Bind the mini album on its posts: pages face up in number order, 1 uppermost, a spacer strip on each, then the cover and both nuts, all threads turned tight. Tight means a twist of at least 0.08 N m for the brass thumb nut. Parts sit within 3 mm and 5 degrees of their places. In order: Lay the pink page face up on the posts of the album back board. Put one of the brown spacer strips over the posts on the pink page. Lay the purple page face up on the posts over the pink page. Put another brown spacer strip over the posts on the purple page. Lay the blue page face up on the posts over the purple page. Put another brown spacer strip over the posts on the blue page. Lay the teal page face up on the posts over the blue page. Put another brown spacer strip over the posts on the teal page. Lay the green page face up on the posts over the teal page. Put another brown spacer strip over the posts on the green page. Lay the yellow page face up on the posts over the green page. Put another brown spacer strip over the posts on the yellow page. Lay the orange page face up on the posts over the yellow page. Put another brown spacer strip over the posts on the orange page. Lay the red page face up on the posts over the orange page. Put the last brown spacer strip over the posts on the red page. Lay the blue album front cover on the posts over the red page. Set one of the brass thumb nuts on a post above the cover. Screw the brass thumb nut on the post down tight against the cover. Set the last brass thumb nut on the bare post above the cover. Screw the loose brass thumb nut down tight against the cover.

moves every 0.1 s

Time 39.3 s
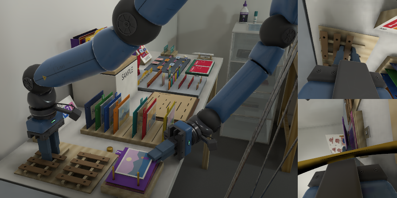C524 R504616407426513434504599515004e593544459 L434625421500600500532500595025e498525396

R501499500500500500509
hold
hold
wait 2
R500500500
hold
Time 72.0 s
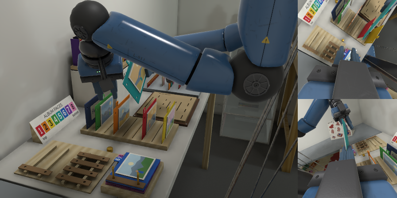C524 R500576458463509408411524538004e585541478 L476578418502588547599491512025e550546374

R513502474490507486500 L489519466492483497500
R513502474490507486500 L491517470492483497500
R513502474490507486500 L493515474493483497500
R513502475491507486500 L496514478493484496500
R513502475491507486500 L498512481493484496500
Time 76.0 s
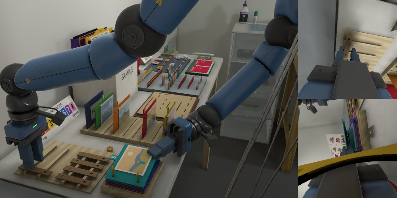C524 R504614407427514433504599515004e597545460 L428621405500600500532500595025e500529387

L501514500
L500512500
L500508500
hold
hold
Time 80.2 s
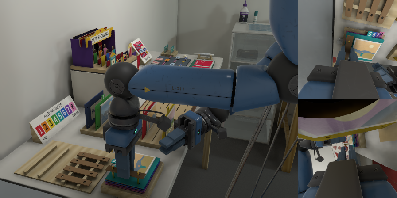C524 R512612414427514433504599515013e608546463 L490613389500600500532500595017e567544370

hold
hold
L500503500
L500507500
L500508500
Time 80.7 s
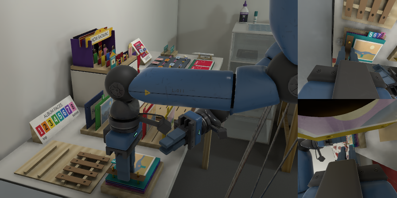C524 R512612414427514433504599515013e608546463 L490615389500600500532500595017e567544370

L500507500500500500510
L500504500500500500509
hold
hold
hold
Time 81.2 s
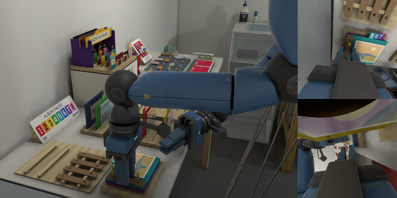C524 R512612414427514433504599515013e608546463 L490617389500600500532500595026e566544370

hold
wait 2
R502491502501499503505 L500489500500502500500
R504479504504497506500 L500478501500504500500
R507467507506496509500 L498471509500508500500
R509457510508494513500 L496469518500512500500
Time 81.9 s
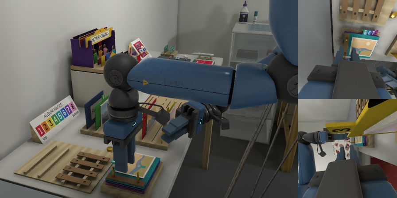C524 R514601416429510430493597522018e616546465 L489607391499600500541500591026e567544370

R509456513509493514500 L494476527500516501500
R506460515509493514500 L492487532500518501500
R502467518509493514500 L491491534499519500500
R499474521509493514500 L491492534499519500490
R497480524509493514500 L491491535500519500500
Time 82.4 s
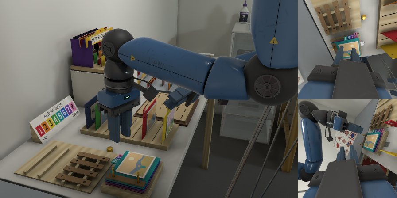C524 R516582426437506422464586536018e625545462 L484600409498600499570502572026e557545371

R495484526508493514500 L492491534500518500500
R493488528508493514500 L492491534500518501500
R491491530509493514500 L492491535500519501500
R491494531509493514500 L491492535501519500500
R490496531509493514500 L491493535500519500500
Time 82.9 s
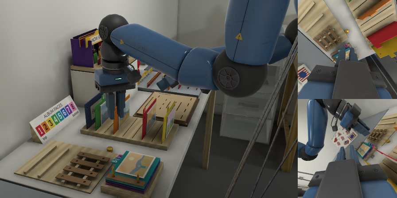C524 R512577443447503415437566542018e613546463 L479595429497600500591503542016e545545379

R489496531509493514500 L491493536500519501500
R490496531509493513500 L491493537500518501500
R490496532510493513500 L491495537500518500500
R490496532509494514500 L491496538500519500500
R490496532509494514500 L491497539500519501500
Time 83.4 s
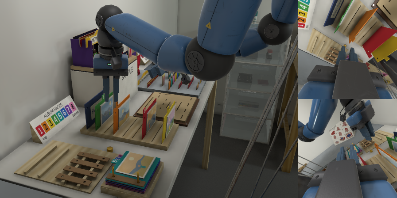C524 R506575461457505410418538541018e596544473 L474593450496600500600504507016e533542391

R490497531510493513500 L491497540500518501500
R490496531510493513500 L490498541500518500500
R490496532509493514500 L490500540500519500500
R490497532509493514500 L491506537501517501500
R490497530509493513500 L492512531501514501500
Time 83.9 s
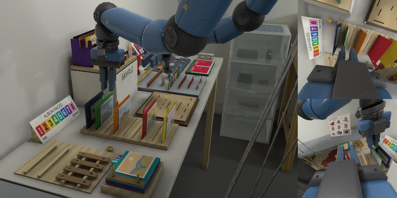C524 R500573479467511406406508534018e579537487 L468594471495600501596505473016e523535408

R492498524507495510500 L495521518500508500500
R495498516505497507500 L497528506
R498499507 L499527500501500501500
L500520499501500501500
L500511499
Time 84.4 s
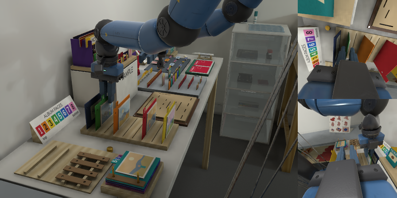C524 R498573485470514406405498530018e572532494 L467607474495600501595505468016e519531413

hold
L500499500
hold
L500500500500500500484
hold
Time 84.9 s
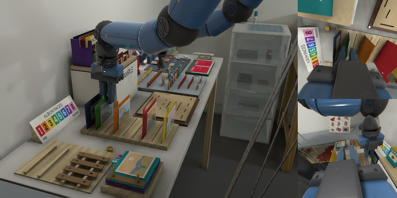C524 R498573485470514406405498530018e572532494 L467607474495600502595505468016e519531413

hold
hold
hold
hold
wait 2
L501491499
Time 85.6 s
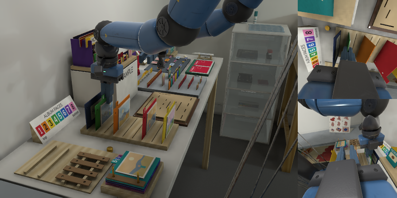C524 R498573485470514406405498530018e572532494 L467607474495600502595505468004e519530413

L501482499501500500500
L501469499503500499500
L501459499506501499500
L502460496511501497500
L499459495515501495500
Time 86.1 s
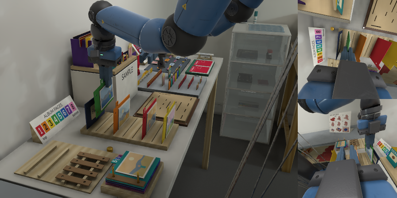C524 R498573484470514406405498530018e572532494 L467589473499599515595506468004e521534407

L497459495516501494500
L497459495516501493500
L500459493516501493500
L506461491516501494500
L521472485514500495500
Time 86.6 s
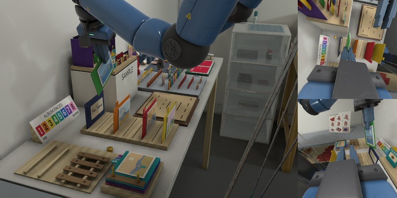C524 R498573485470514406405498530018e572532494 L468568469510589544595506469004e522538397

L535485480511499495500
L543495477509499495500
R500499498 L542499478508500495500
R497501492 L533501483505500496500
R494503484 L521501489503500498500
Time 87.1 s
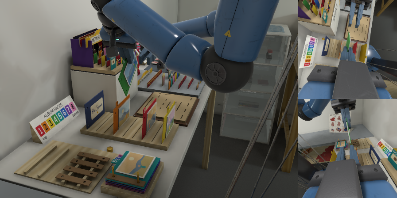C524 R497573482470514406405498530018e573532493 L489565459515581557596503471004e539545382

R492504478 L510501494
R492504475
R493504477501500500500 L500500500
R494502483
R497501491
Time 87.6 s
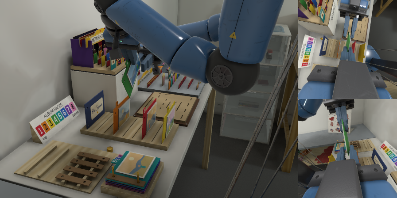C524 R494575471470515406405497530018e573534487 L490566458516580557595503470004e542545380

R500500497
hold
hold
R499500500500500500482
hold
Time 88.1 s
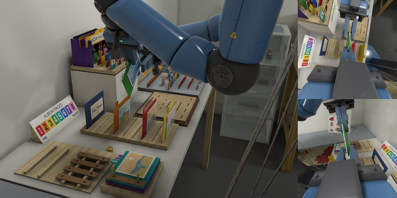C524 R493575470470515406405497530017e573535487 L490566458516581557595503470004e542545380

R500499500
hold
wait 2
L500500500500500500514
hold
hold
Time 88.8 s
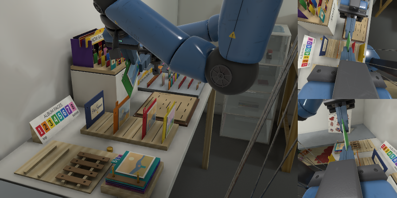C524 R494575470470515406404497529004e573535487 L490566458516580557595502470004e542545381

R500500500499500500500
hold
hold
L500498499
L499492494
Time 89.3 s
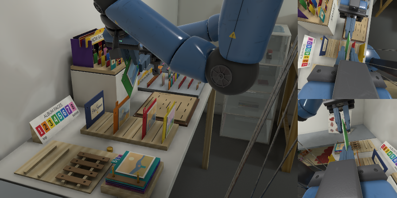C524 R493575470470515406404497530004e573534487 L490565458516580557595502470018e542545381

L496486487500499500507
L491488475498495499500
R501500499 L487496464496491498500
R503500494498501497500 L485510458495487497500
R505500488496503494500 L485521456494484496500
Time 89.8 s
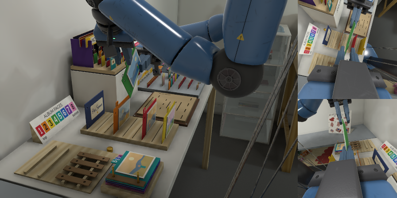C524 R494575469470514406405500530004e574535486 L485563443511583555598498483025e544545377

R509500482494505491500 L484525456493483496500
R513501477492506487500 L484527456492483497500
R513501474490507486500 L485527456492483497500
R513501473490507486500 L485526457493484496500
R513502474490507486500 L486524461493483496500
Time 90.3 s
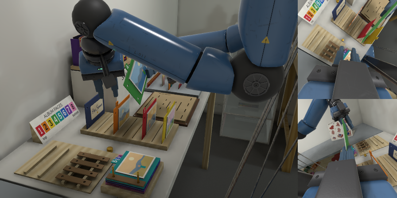C524 R500576457462508408412527539004e588542476 L476577418502589546598490515025e551546374

R513502474490507486500 L488522465492483497500
R513502475490508486500 L492519470492483497500
R513502475490508486500 L495516474492483496500
R513502474490507486500 L497513478492483496500
R513503474490507486500 L499511482493483497500
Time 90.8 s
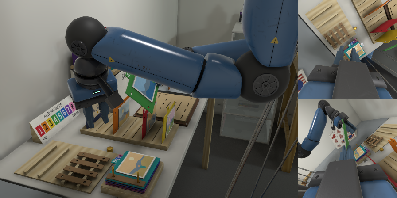C524 R507577442451504413430557543004e606546466 L472587402496594533587488548025e553546374

R513504475490507486500 L500510485493484497500
R512504475490507486500 L501508487493484496500
R510505475491507486500 L503507489493483496500
R509507476491507486500 L504506490493483496500
R507510477490507486500 L505506491493484497500
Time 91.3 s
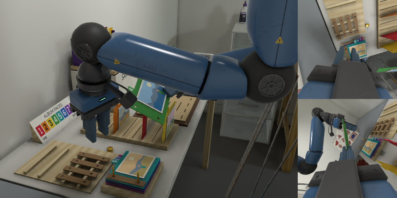C524 R514580428440504420455581538004e621545462 L473592395494598518566490574025e555546373

R505512478490507486500 L506506492493484497500
R502516479491507486500 L505505492493483496500
R498520480491507486500 L505505492493484496500
R492527481491507486500 L505505493493485496500
R487531483491507486500 L504504494494487497500
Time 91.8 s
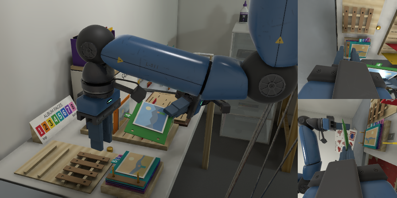C524 R513591417431508428484595526004e622545465 L477595391498600503540498592025e556546373

R485532485491506487500 L502502496497491498500
R487530487492506488500 L501501498499496499500
R491520491495504492500
R496508496 L501500500500500500500
R500502499500500499500
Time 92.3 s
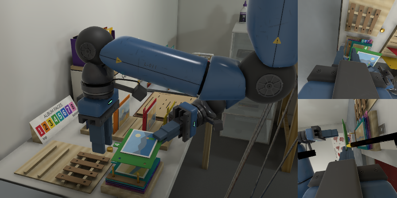C524 R507603411427512433503599515004e611546464 L477596389500600500531500595025e555546373

hold
hold
hold
R494500495500501500500 L497504507
R490501490 L493509515
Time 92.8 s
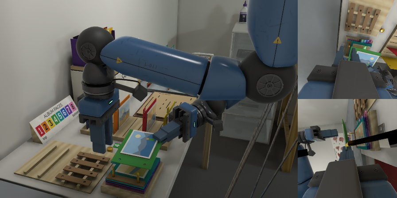C524 R507604410427513433504599515004e610546464 L477596391500600500532500595025e555546373

R491502491500501500500 L488515526
R494504494 L485520536
R497506498 L484522540
R499509500 L483522540500500500500
R500509500 L484522539
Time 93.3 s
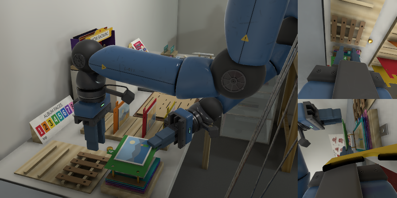C524 R504607407426513434504599515004e604545462 L469607409500600500532500595025e542545378

R500509500 L486523535
R500508500 L491523523
R500507500 L495523511
R501508500 L498520503
R501507500 L500516500
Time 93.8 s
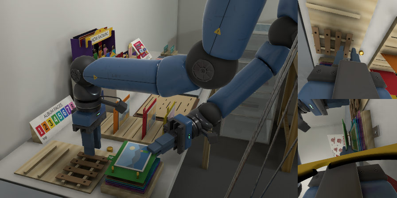C524 R504611407426513434504599515004e599545461 L464620420500600500532500595025e533543384

L501514500
R500501500 L500511500
L500506500
hold
hold
R500499500500500500510 L500499500500500500475
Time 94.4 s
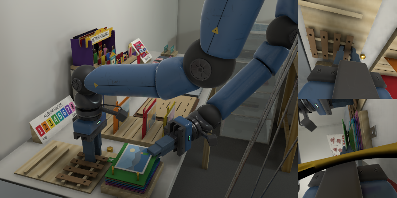C524 R504612407426513434504599515004e598545460 L464625420500600500532500595025e532543384

R500499500500500500509
hold
hold
hold
hold
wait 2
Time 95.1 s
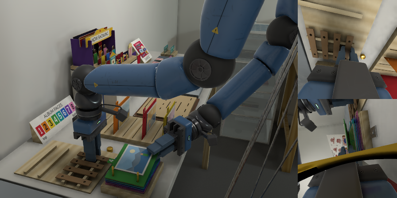C524 R504612407426513434504599515013e598545460 L464625420500600500532500595017e532543384

R505500503 L501491500
R509499507 L501480498
R513497511 L505468493
R515496513 L510462487
R514498511 L518471475
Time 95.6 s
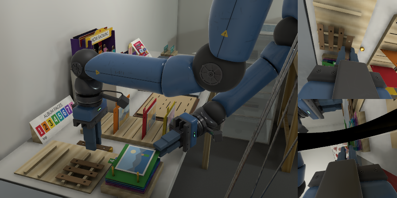C524 R509611412426513434504599515013e606546463 L466612417500600500532500595017e537544381

R510498508 L525485464
R506499504 L528495460
L528500459
L526502461
L523502466
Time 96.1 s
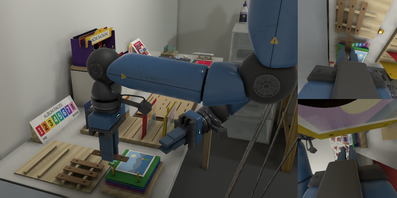C524 R512611414426513434504599515013e609546464 L481608396500600501532500595017e557545372

L515501479
L507501490
hold
L500500499
hold
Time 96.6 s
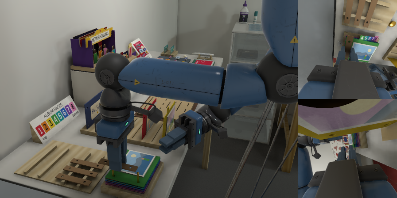C524 R512611414426513434504599515013e609546464 L485609390500600500532500595017e563545371

hold
R500499500
hold
L501500500
L505500498
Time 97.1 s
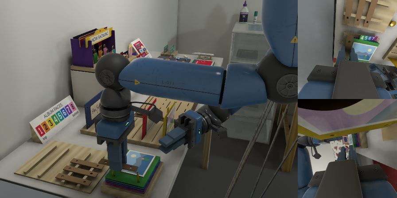C524 R512611414426513434504599515013e609546464 L486609390500600500532500595017e563545371

L510500497
L511501497
L508502497
L504505498
L501508500
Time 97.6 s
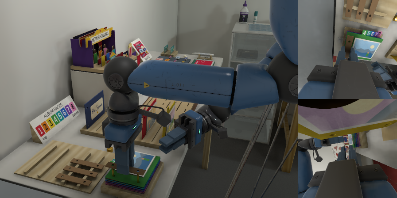C524 R512611414426513434504599515013e609546464 L490611389500600500532500595017e567544370

L500509500
L500508500
L500505500
L500501500
hold
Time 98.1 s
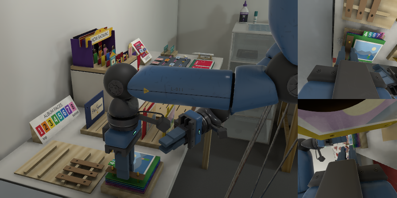C524 R512611414426513434504599515013e609546464 L489614389500600500532500595017e567544370

hold
L500505500
L500509500500500500510
L500507500500500500509
hold
